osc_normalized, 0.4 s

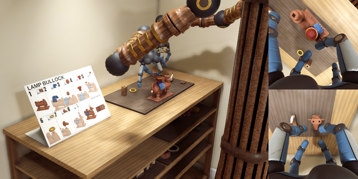R 817 -322 1010, 0 0 -100, 83 -56 0, 54, tips 0 -37 179, 36 0 179, 0 36 179, -36 0 179. L 589 -26 1032, 3 -31 -95, -100 -7 0, 19, tips 0 20 161, 121 0 174, 1 -19 161, -121 0 174. Base. Camera -652 1270 1654, 68 -63 -37, -67 -74 2

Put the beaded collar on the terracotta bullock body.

[0.002, 0.000, -0.002, 0.000, 0.000, 0.000, 0.45, 0.000, 0.000, 0.000, 0.000, 0.000, 0.000, 0.000, 0.000, 0.000, 0.000, 0.000, 0.000, 0.457, 0.005, -0.174, 0.205, -0.005, -0.258, 0.45, 0.000, 0.070, 0.023, 0.074, 0.000, -0.058, -0.006, -0.071, 0.031, -0.089, 0.000, -0.067, 0.000, 0.000, 0.000]
